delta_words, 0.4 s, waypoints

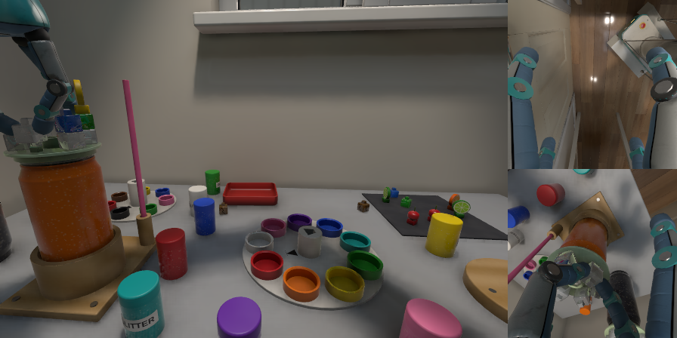R -221 19 227, -2 99 16, -99 0 -13, 12, tips 0 -12 122, 76 0 122, 0 13 122, -76 0 121. L -406 -107 -40, 0 100 0, 74 0 67, 126, tips 0 73 123, 73 0 123, 0 -73 123, -73 0 123. Base. Head -42 16. Camera 233, 0 28 96, 100 0 0

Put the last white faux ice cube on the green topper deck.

R down 9 away 2 tipaway 0 close 11t500519487i500500500m500472480r500500500 L up 1 near 1 B500500500
